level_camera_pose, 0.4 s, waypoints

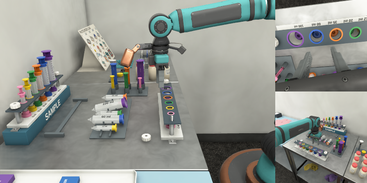R 78 317 911, 0 100 1, 7 1 -100, 45. Camera 430, -1 36 93, 100 4 0
R519579478500600501507501400045

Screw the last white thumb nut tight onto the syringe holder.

R508583435500600500555500417045
